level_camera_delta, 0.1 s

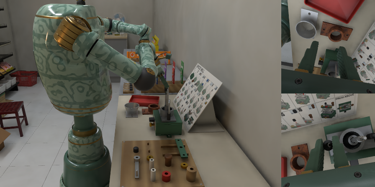R 134 389 1193, 50 86 2, 4 0 -100, 16. L 25 350 1460, 1 96 -27, 100 0 6, 36. Base. Camera 1431, 0 34 94, 100 0 0

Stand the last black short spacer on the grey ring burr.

R500506500500500500484 L500500500
